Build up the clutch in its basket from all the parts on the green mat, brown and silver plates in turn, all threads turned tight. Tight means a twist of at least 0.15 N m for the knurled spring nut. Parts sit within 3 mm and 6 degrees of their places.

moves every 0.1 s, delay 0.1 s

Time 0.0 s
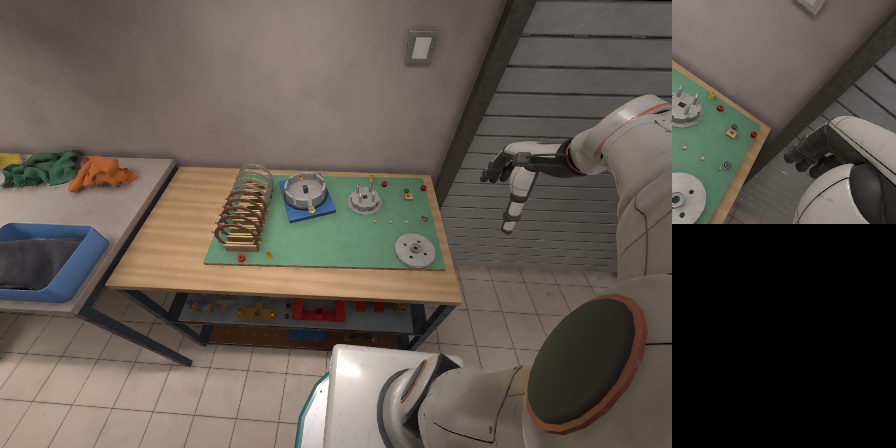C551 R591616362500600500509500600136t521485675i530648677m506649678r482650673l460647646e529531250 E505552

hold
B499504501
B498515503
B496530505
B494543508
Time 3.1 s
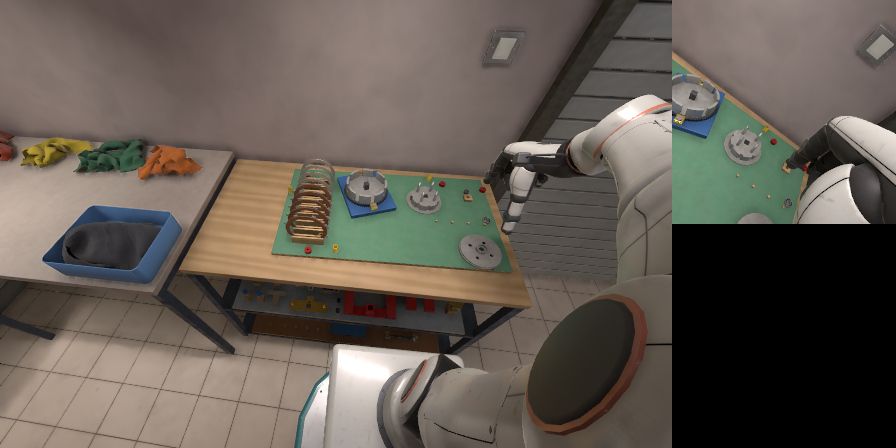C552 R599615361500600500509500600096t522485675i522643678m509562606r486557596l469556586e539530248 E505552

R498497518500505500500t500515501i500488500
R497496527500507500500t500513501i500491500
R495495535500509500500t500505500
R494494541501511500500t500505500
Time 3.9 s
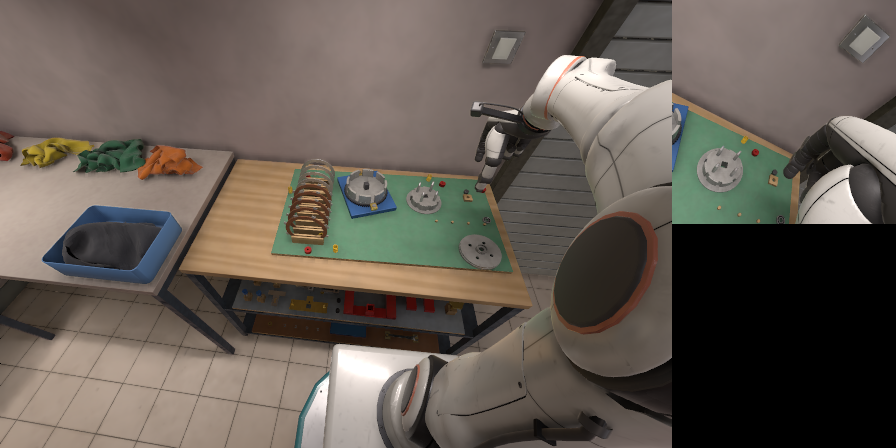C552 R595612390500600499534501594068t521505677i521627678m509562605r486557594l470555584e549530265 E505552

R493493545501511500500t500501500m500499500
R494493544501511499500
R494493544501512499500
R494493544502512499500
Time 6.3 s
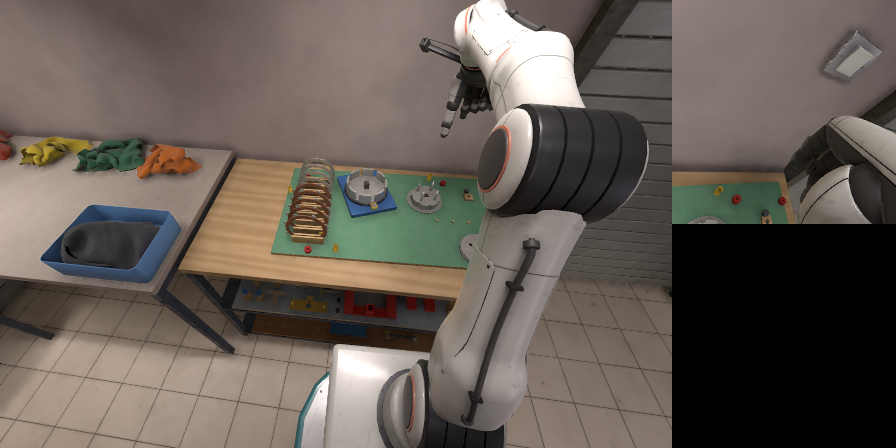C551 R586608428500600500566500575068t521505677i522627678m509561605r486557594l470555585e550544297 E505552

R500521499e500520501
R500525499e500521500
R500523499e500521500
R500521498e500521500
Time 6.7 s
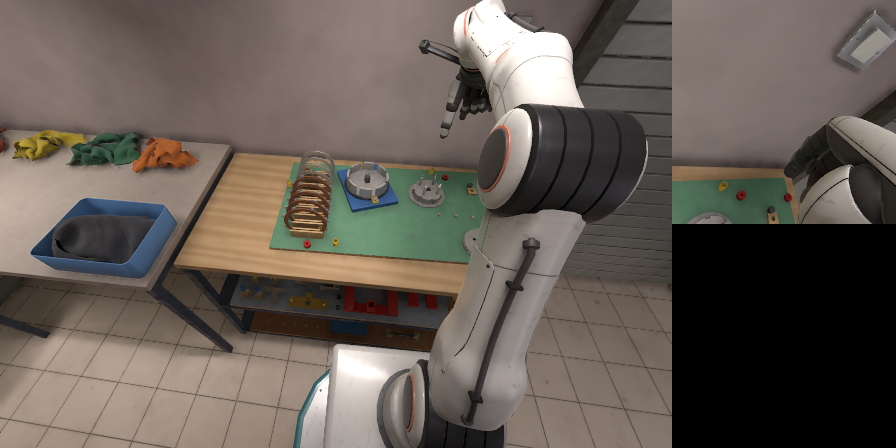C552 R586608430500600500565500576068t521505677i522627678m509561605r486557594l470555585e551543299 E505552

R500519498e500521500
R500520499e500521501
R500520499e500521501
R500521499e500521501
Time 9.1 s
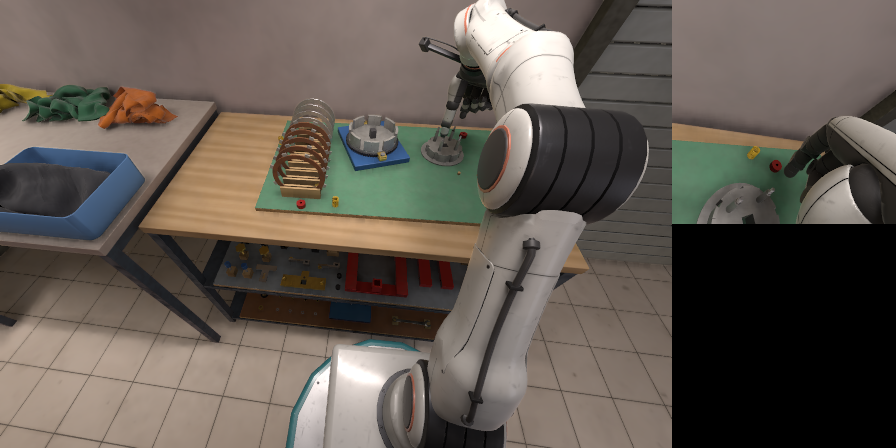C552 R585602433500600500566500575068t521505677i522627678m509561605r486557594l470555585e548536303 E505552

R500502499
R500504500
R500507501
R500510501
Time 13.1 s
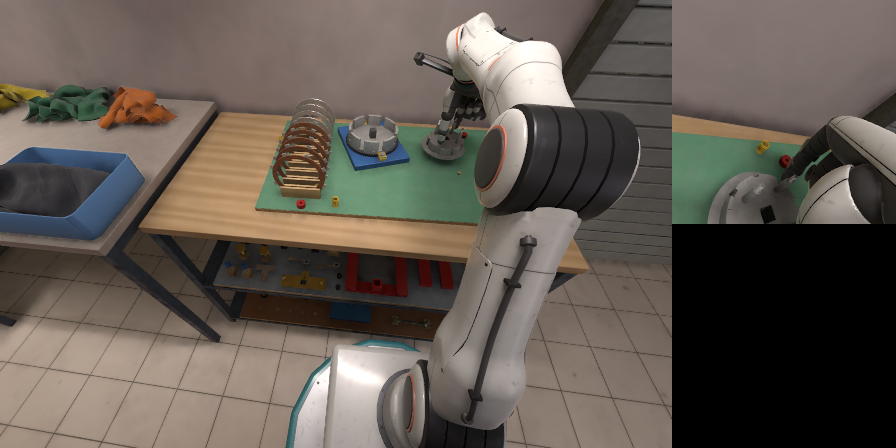C552 R583605434500600500566500576049t522519677i522614678m509563590r485560580l469559573e548537303 E505552

R481459502500498500500m500501499r500502499
R473468503500497500500
R465479505500497501500
R458489506500496501500
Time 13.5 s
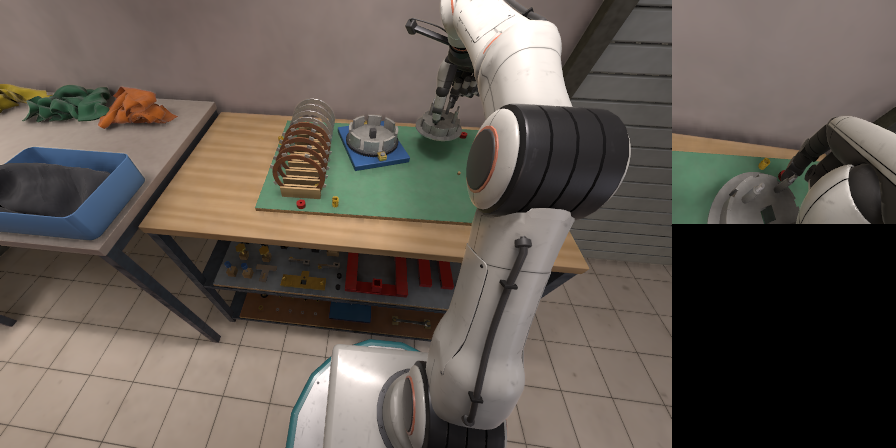C552 R574592436500600500563500577049t522519677i522614678m509564589r486561580l469559572e546537303 E505552

R452495507500496500500
R450497507500496500500
R450498507500495501500
R451499507500495500500
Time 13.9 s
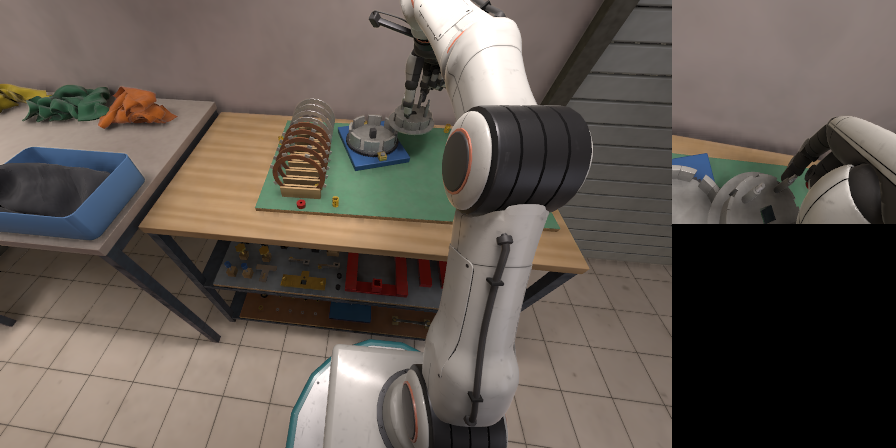C552 R552591439500600500558500581049t522519677i522614678m509564589r486561580l469559572e541538305 E505552

R454500507500496500500
R457501506500496501500
R468504504500497501500
R477506502501498501500
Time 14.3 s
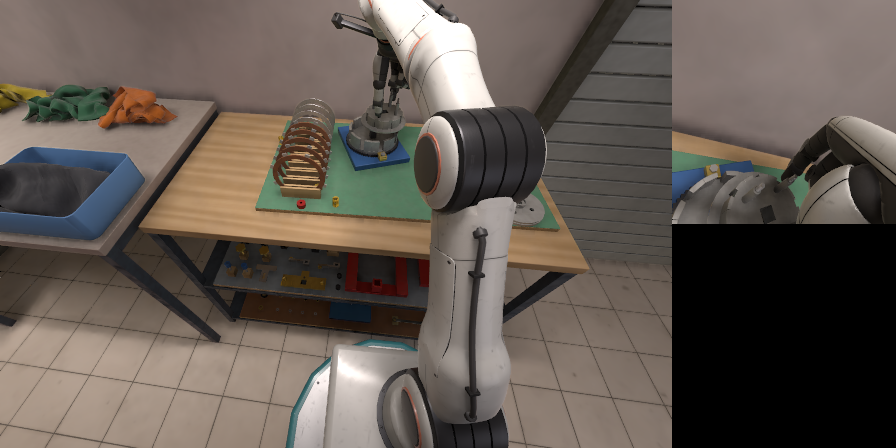C552 R531592442500600500553500585049t522519677i522614678m509564589r486561580l469559572e534541310 E505552

R488506501
R496505500500499501500
R500502499
hold
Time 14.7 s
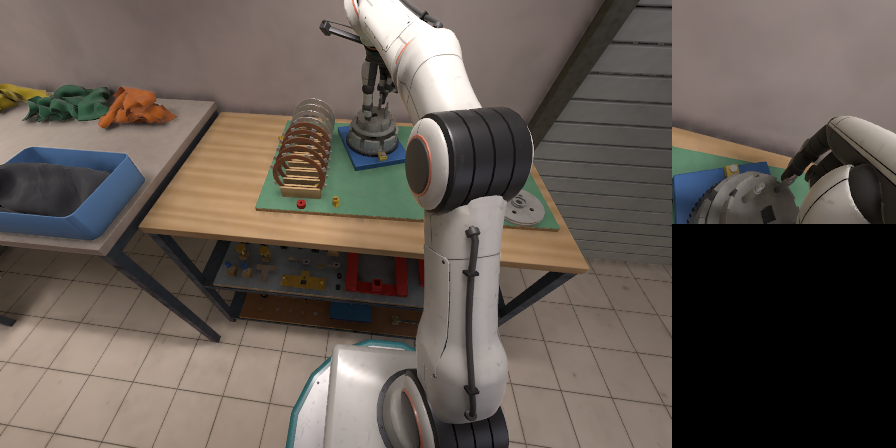C552 R528595443500600500552500586049t522519677i522614678m509564589r486561580l469559572e533541310 E505552

hold
R501498499
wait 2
R502498499
hold
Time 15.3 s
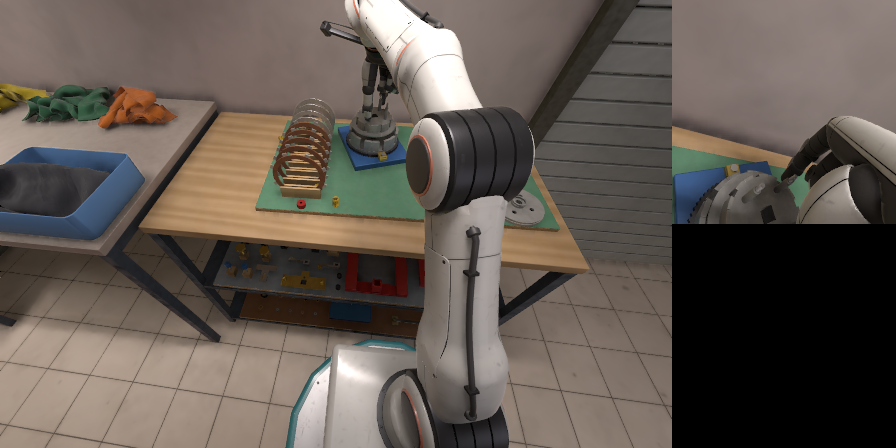C552 R528595443500600500552500586049t522519677i522614678m509564589r486561580l469559572e533541310 E505552

R501498499
hold
hold
R501499499
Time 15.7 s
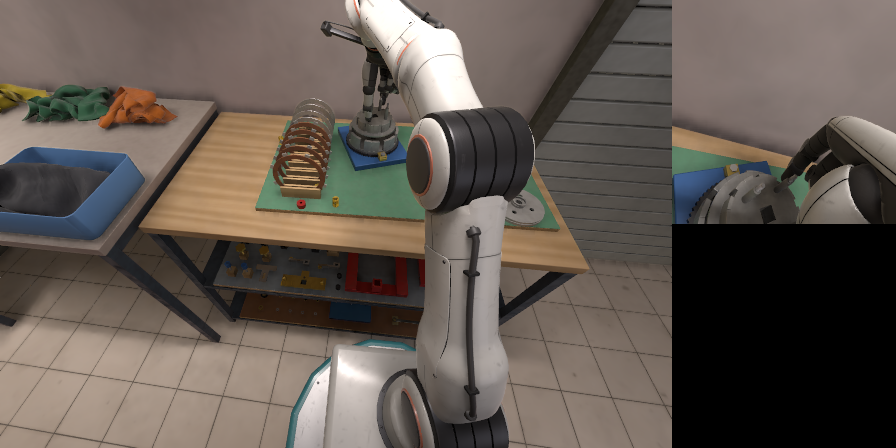C552 R528596443499600500552500586049t522519677i522614678m509564589r486561580l469559572e533541310 E505552

R501500498500501500500
R501502498
R501502498
R501503498
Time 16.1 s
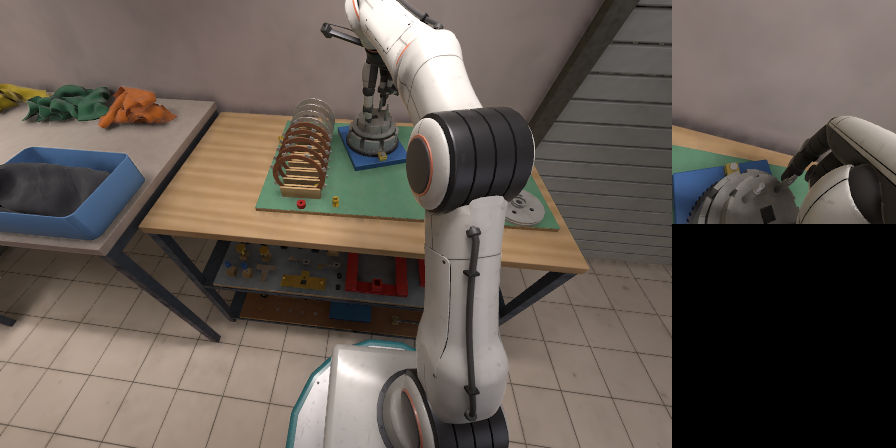C552 R528597443500600500553500585049t522519677i522614678m509564589r486561580l469559572e533541310 E505552

R501503499
R501505499
R501505499
R501505499
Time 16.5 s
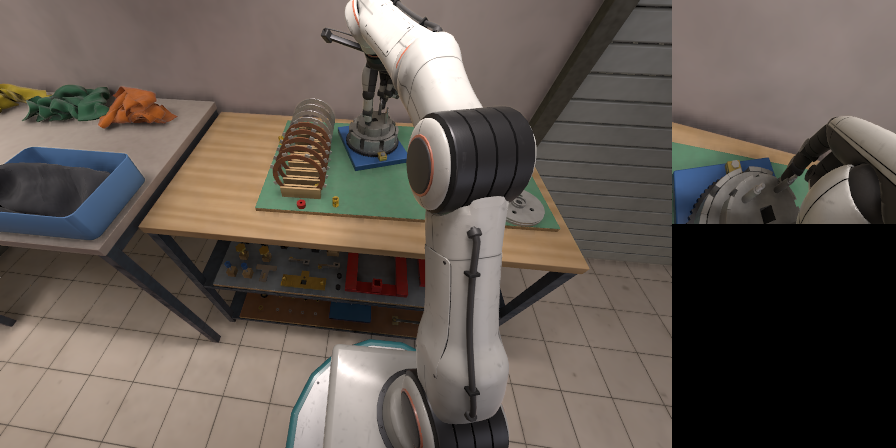C552 R528600443500600500552500585049t522519677i522614678m509564589r486561580l469559572e533541309 E505552

R501506499
R501509499
R500510499
R500507499501501500500
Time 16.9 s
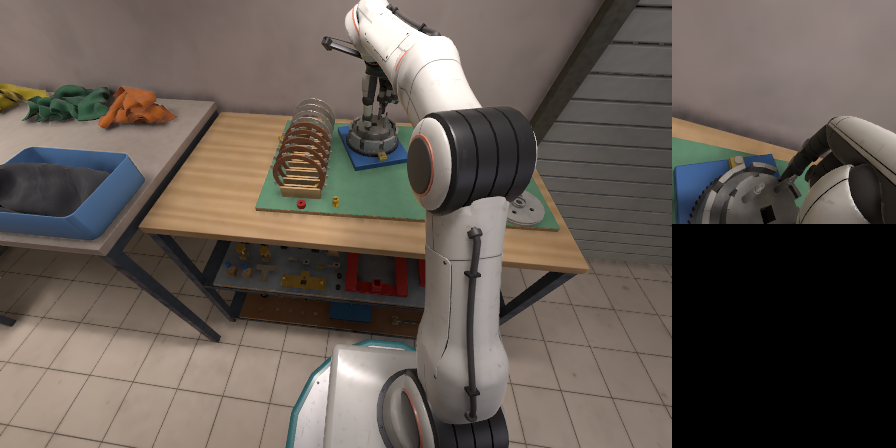C552 R528603443500600500552500585049t522519677i522614678m509564589r486561580l469559572e533541309 E505552

R501504499
R501501499
hold
hold
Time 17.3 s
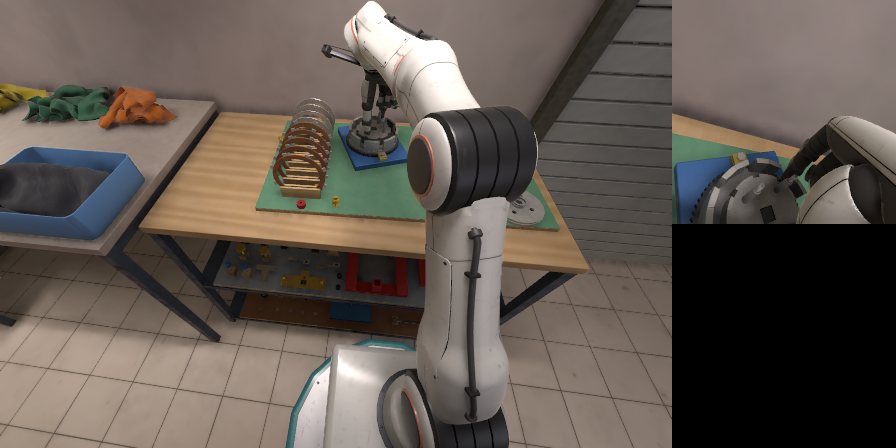C552 R528606443500600500553500585049t521519677i522614678m509564589r486561580l469559572e533540309 E505552

R501499499t501520498i501480498
Rt500501500i500499500
Rt500499500i500501500
Rt500499500i500501500
Rt500499500i500501500
Rt500498500i500502500
Rt500492500i500508500m500498506r500497504l501498504
Rt500493500i500507500m500497510r500498504l500498504
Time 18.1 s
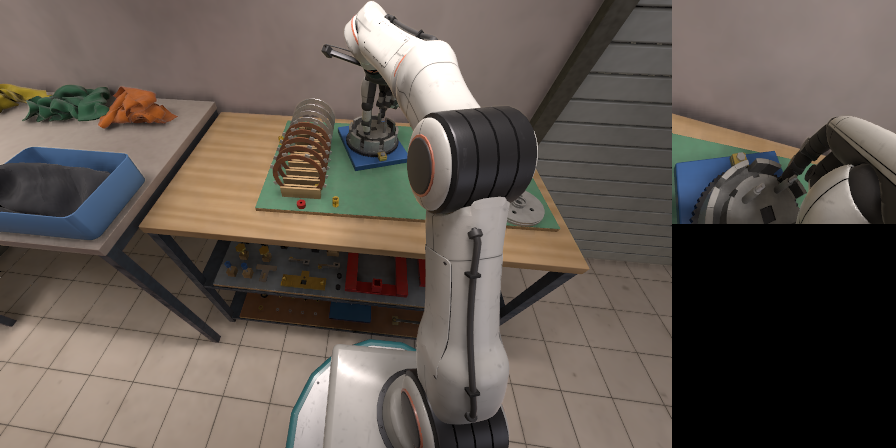C552 R528606443500600500553500585055t521515677i522618678m509564589r486561580l469559572e533540309 E505552

Rt500497500i500503500m500498511r500497509l501497508
Ri500499500m500500508r500499506l500499505
Rm500500506l500500504
Rt500501500r500500503l501500502
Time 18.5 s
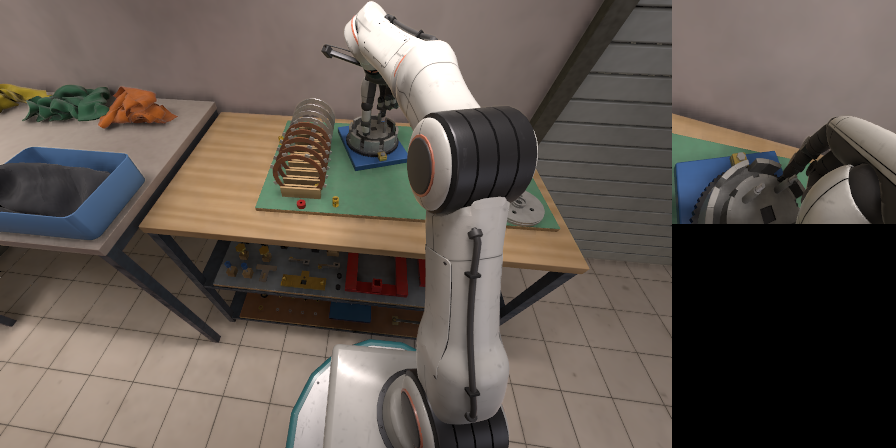C552 R528606443500600500553500585061t521510677i522623678m509562602r486558589l469556580e533540309 E505552

R500499499m500500502r500499504l501500502
Rr500500503l501500502
Rr500500503l500500502
hold
Rt500496500i500504500l501499501
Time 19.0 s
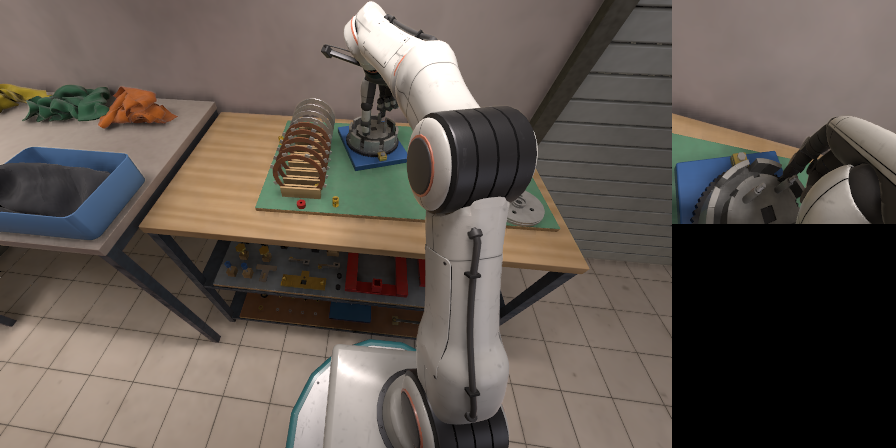C552 R528606443500600500553500585061t521510677i522623678m509562605r486557594l469556584e533540309 E505552

R501495499t500491500i500509500
R501490499t500486500i500514500
R500483498500499500500t500483500i500516500
R499477497t500483498i500516498
R497470494501496498500
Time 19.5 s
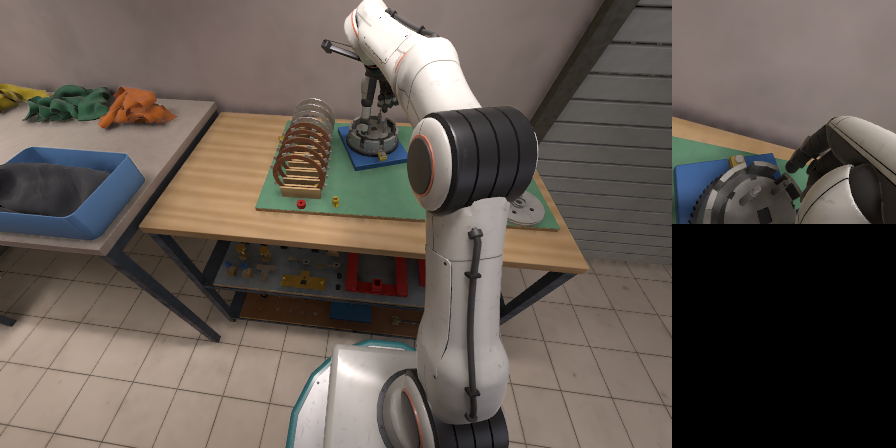C552 R528603443500600500553500585085t521494677i521639678m509562605r486557594l470555584e533540309 E505552

R493468490502492496500
R486472483503487494500
R480481477504482491500
R475489471506478489500
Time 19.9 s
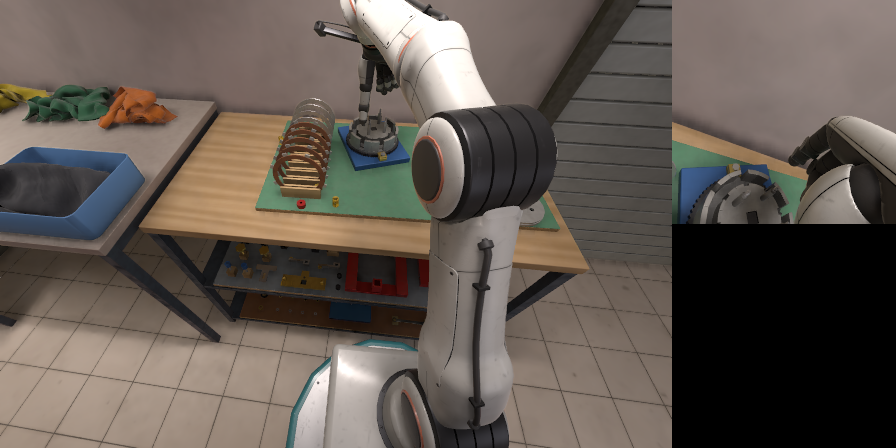C552 R523589438507600505539493592100t521484675i521648676m509562605r486557594l470555584e532534298 E505552

R472496466507474487500
R472499463507473487500
R472500463507473487500
R471501463507472487500
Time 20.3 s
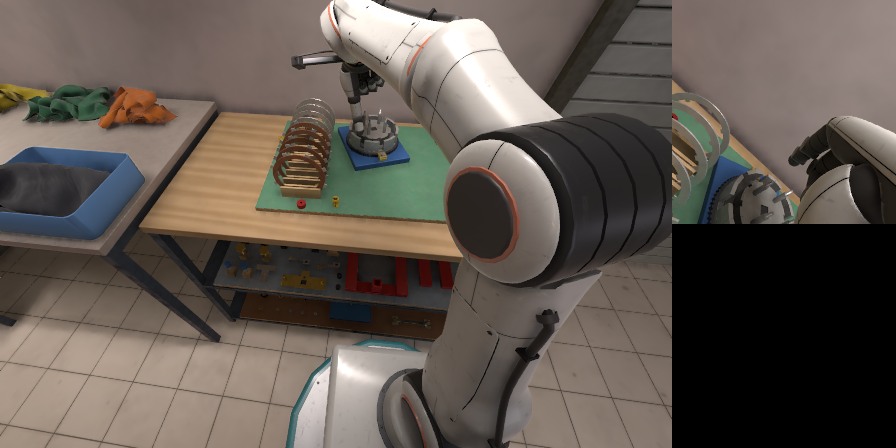C552 R516591420523595521498479598100t521484675i521648676m509562605r486557594l470555584e539530272 E505552

R471501463507472487500
R473501464506472487500
R473501464506472487500
R473501465506473488500
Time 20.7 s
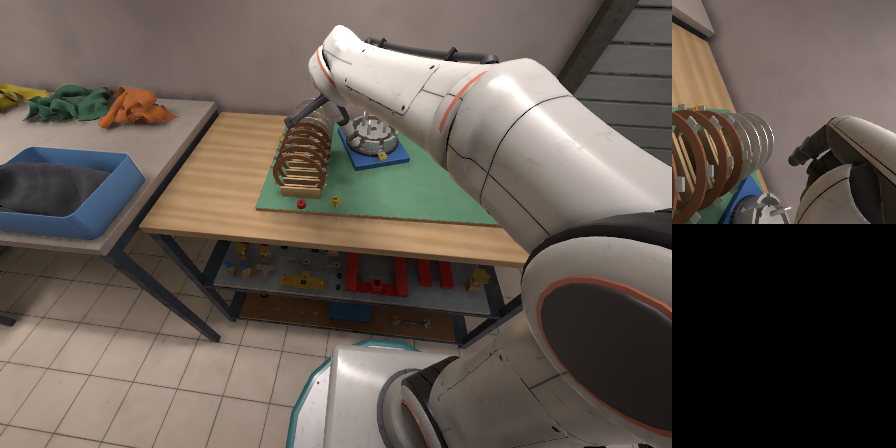C552 R503591405529585543452474584100t521484675i521648676m509562605r486557594l470555584e545529255 E505552

R475501466505474488500
R479501471504477490500
R482501476503481492500
R483501478503483492500
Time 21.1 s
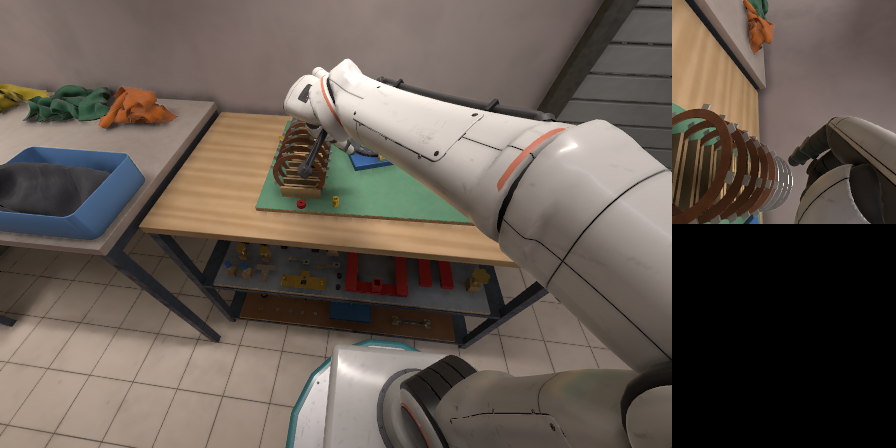C552 R493590394526576560423479560100t521484675i521648676m509562605r486557594l470555584e549529246 E505552

R484501479503483493500
R485502480503483493500
R484502480503484493500
R484503480503484493500
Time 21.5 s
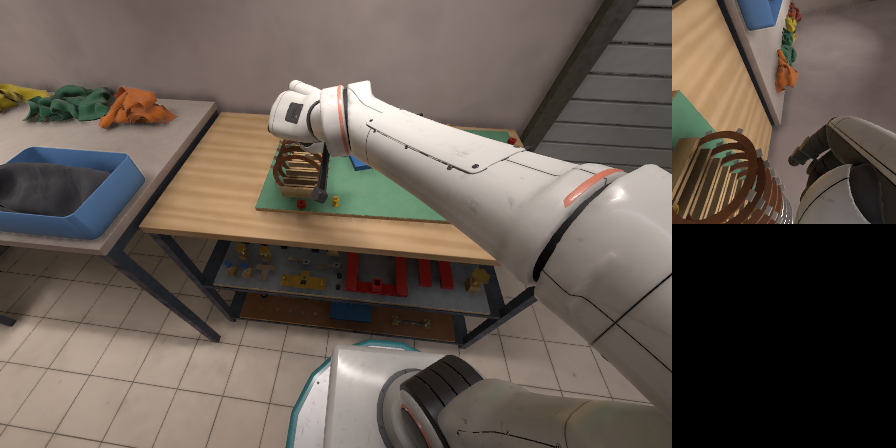C552 R485591384517568571407488534100t521484675i521648676m509562605r486557594l470555584e553531238 E505552

R485508480502483492500
R486513482502485493500
R491516489501490496500
R495515494500495499500
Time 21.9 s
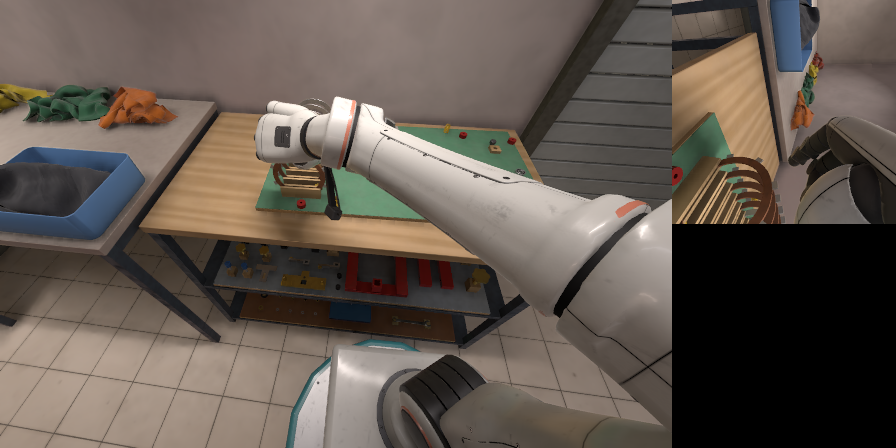C552 R479594377509563577401497514100t521484675i521648676m509562605r486557594l470555584e555532236 E505552

R498511498499498500500
R500506500
R501503500
hold
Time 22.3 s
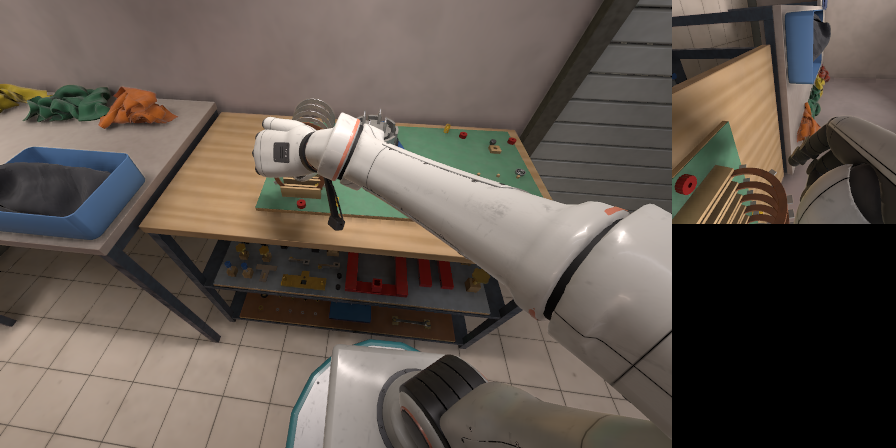C552 R477600375507563578400499509100t521484675i521648676m509562605r486557594l470555584e554531237 E505552

hold
hold
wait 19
R501502500
R501505501
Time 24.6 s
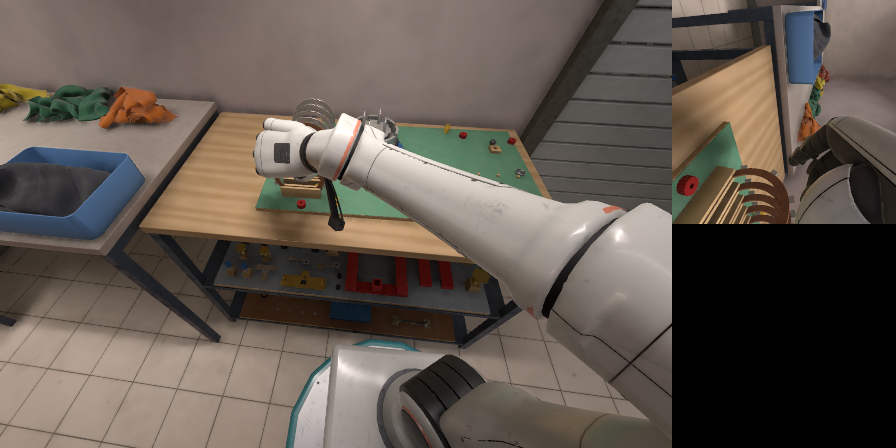C552 R477600375506563578400499509100t521484675i521648676m509562605r486557594l470555584e554531237 E505552

R501509502501499500500
R501512503
R502515504
R502516506
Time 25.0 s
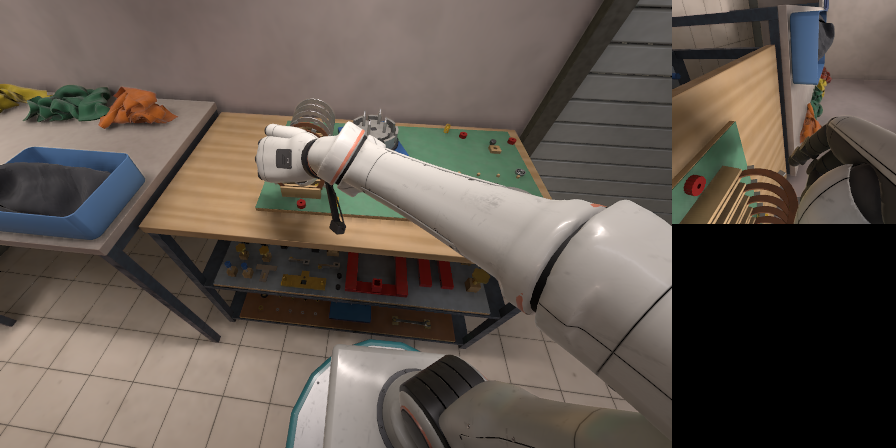C552 R477605376506562578400499508100t521484675i521648676m509562605r486557594l470555584e553531239 E505552

R502516507
R501514507
R501511507
R502507506
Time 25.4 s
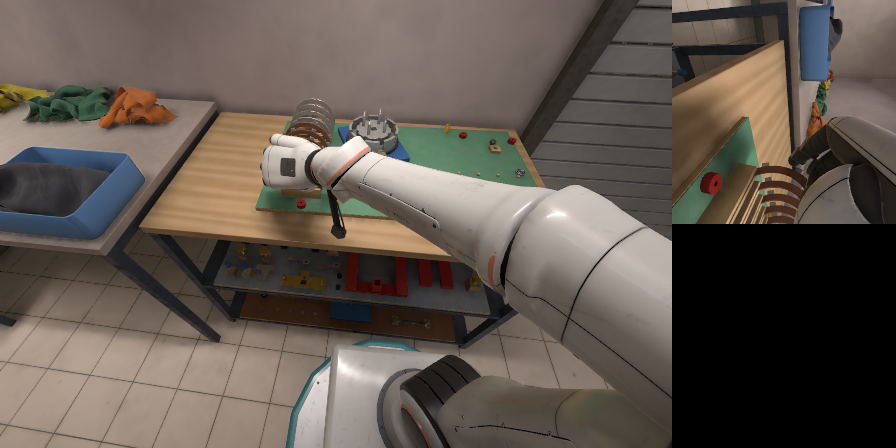C552 R478612379506562578400499508100t521484675i521648676m509562605r486557594l470555584e550530244 E505552

R501503504
R501501502
hold
hold
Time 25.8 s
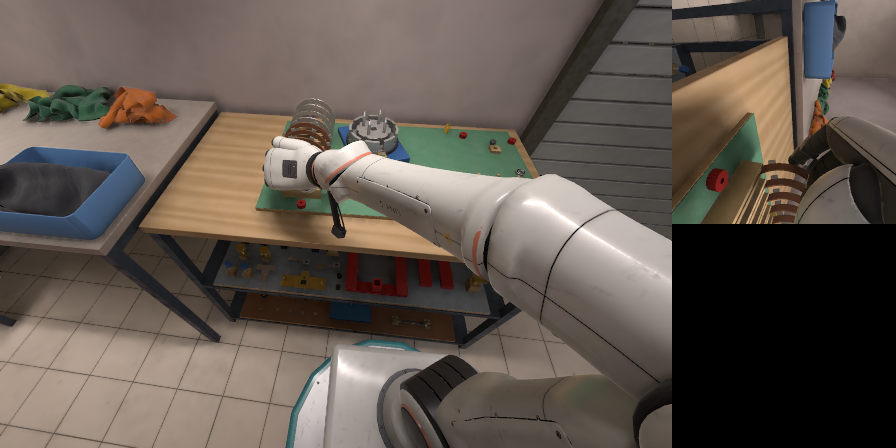C552 R478614381506562578400499508100t521484675i521648676m509562605r486557594l470555584e549529246 E505552

hold
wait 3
Rt500508502i500491502
Rt500510502i500489502
Rt500506501i500493501
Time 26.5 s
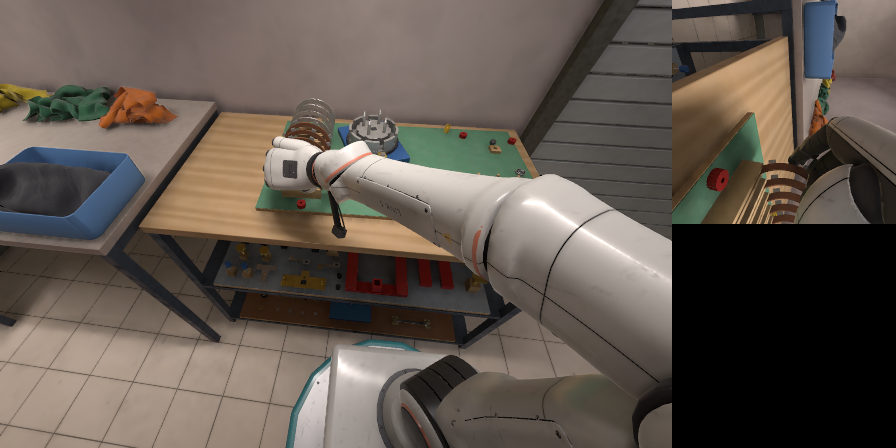C552 R478614381506562578400499508096t521486676i521645677m509562605r486557594l470555584e549529246 E505552

Rt500507502i500493502m500500499r500500499
Rt501513503i500488503m500500496r500500496l500501497
Rt500517504i500484504m500500495l501500496
Rm500500495r500500496l501501496
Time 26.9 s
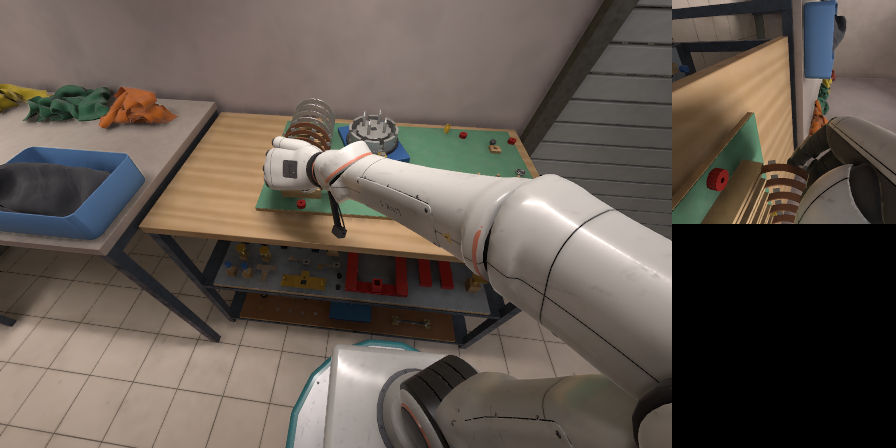C552 R478613381506562578400499508093t521488676i521643677m509562604r486557593l470556583e549529246 E505552

Rt501516503m500500495r500500496l501501496
Rm500500496r500500496
Rm500500496r500501496l500501497
Rm500500496r500501496l500501497
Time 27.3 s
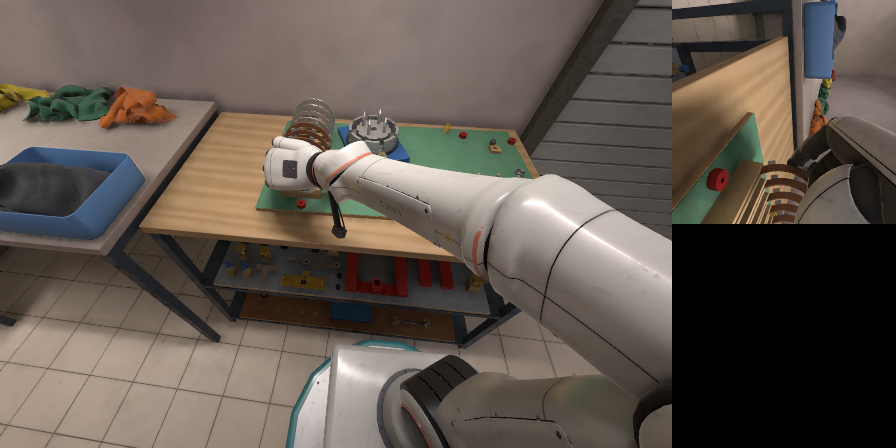C552 R478613381506562578400499508092t521489676i521643678m509562596r486557587l470557578e549529245 E505552

Rm500500496r499501496l500501497
Rm500501496r499501496l500501497
hold
Rm500502498r500502498l500501498
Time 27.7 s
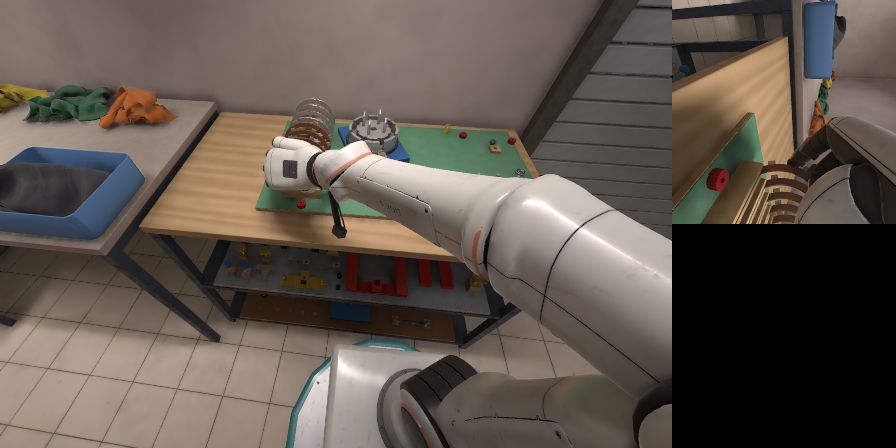C552 R478613381506562578400499508093t521489676i521643678m509563591r486558582l469559574e549529245 E505552

hold
hold
R500496500m500500499r499502499
R500492500
R501485500
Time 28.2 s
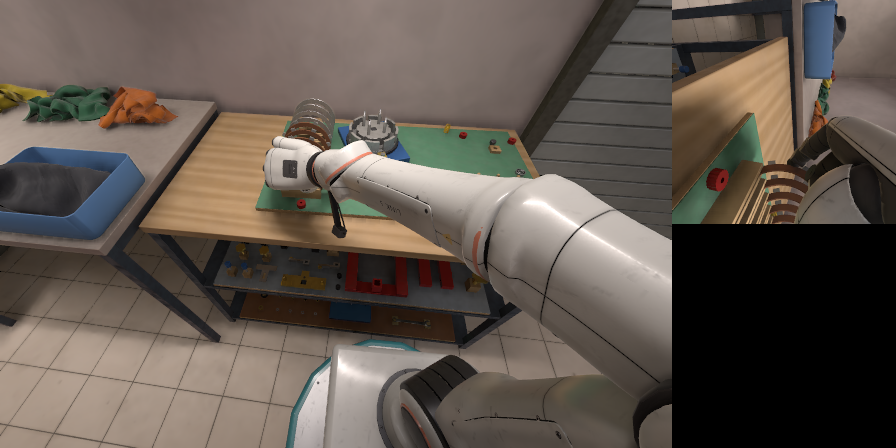C552 R478613381506562578400499508093t521489676i521643678m509564589r486560580l469559572e549529245 E505552

R503479499
R509474499
R516471499
R524469499
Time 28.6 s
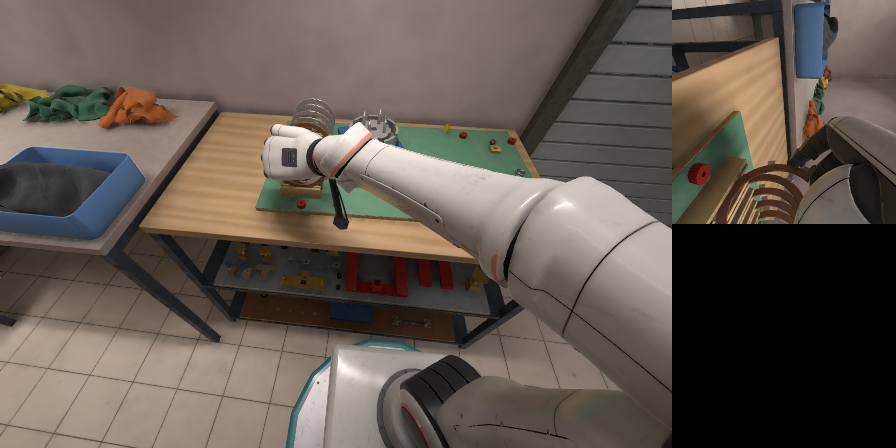C552 R480605381506562578400499508093t521489676i521643678m509564589r485561580l469559572e551530241 E505552

R530471500499502501500
R533474505496505504500
R533479512493508508500
R530485521489512513500
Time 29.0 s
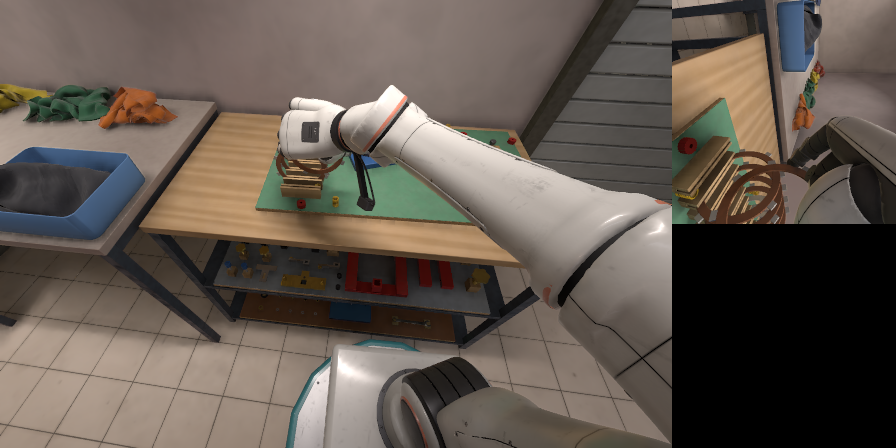C552 R491592381506564577401496511093t521489676i521643678m509564589r485561580l469559572e551532234 E505552

R526491528486516517500
R524495534485519519500
R523496536484521521500
R522496536484521522500
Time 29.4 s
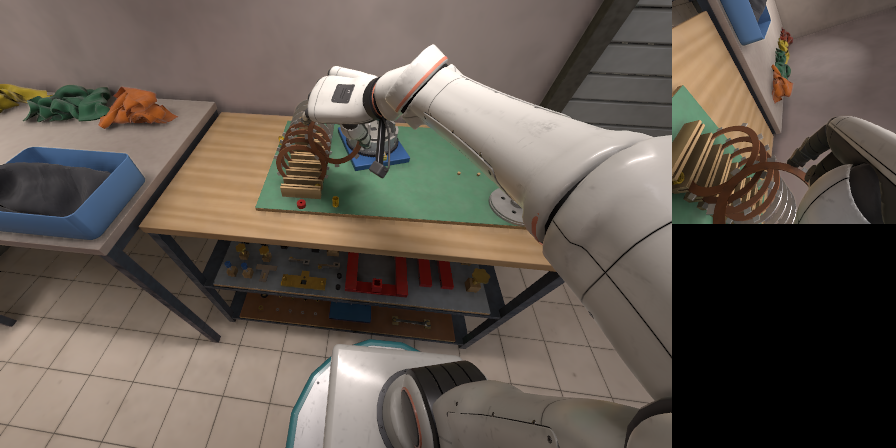C552 R503588392504579561409477535091t521490677i521641678m509564589r485561580l469559572e545530243 E505552

R523497536484521521500t500505501i500495500r500500499
R523499536484520521500t500490498i500512497m500498517r501496514l501496512
R523501536484520522500t500492497i500510497
R524504535484521521500i500506498
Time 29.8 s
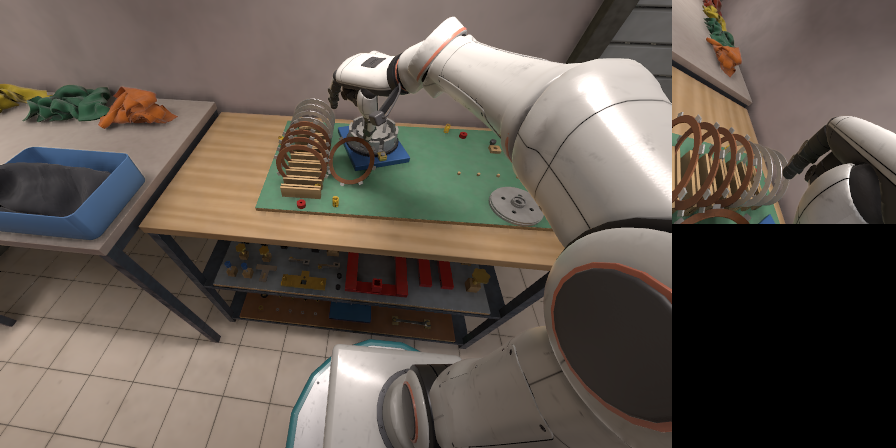C552 R512588406490592538436465568072t522503679i521629680m509562593r486559583l469557575e544529260 E505552

R524506535484521521500t500500499i500498499
R524509534485521521500t500505500i500496500
R516507524490514514500i500496500
R506503509498505505500t499505500i500495500
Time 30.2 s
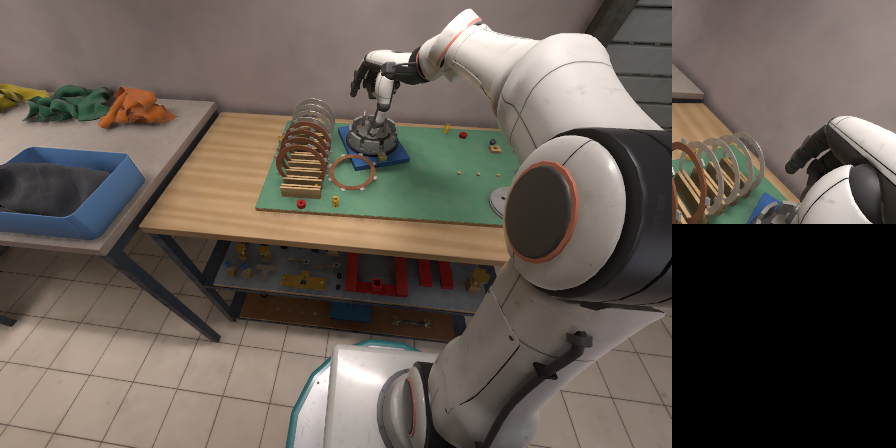C552 R523592422466592518475473593076t522500677i521633678m509562606r486557594l470555584e547532280 E505552

Rt499505500i500496500
Rt500505500i500496500
Rt500504500i500495500
R501499499500500500500t500504500
